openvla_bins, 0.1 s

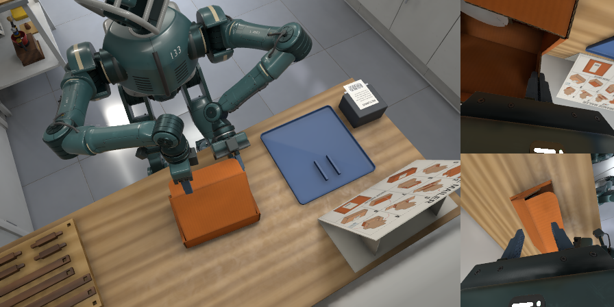R -118 72 954, 10 59 80, -22 -78 59, 55. L 36 66 1069, 38 92 -4, 91 -37 20, 2. Base. Camera 1121, -3 -46 -89

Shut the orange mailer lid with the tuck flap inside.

138 128 134 132 119 122 128 128 128 128 128 128 128 0 128 128 128
